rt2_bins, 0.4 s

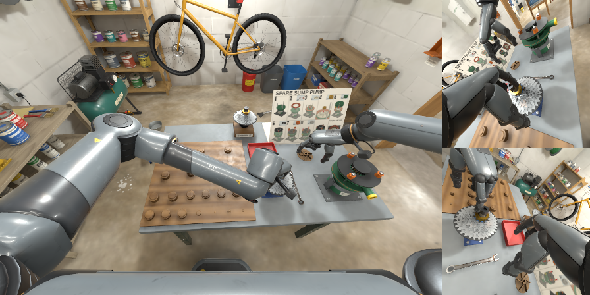R 503 -358 208, 0 -1 -100, 61 80 -1, 50, tips 16 1 124, 28 91 125, 6 44 75, -13 40 66. L 406 -199 180, 0 0 -100, -67 74 0, 49, tips 17 -1 124, 28 -90 125, 6 -44 75, -13 -40 67. Base. Head 0 50. Camera 127 0 706, 64 0 -77, 0 -100 0

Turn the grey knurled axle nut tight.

0 129 129 128 128 128 128 123 128 128 128 128 128 128 128 128 128 128 128 128 142 138 128 128 128 128 122 128 128 128 128 127 128 128 128 128 128 128 128 128 128 128 128 128
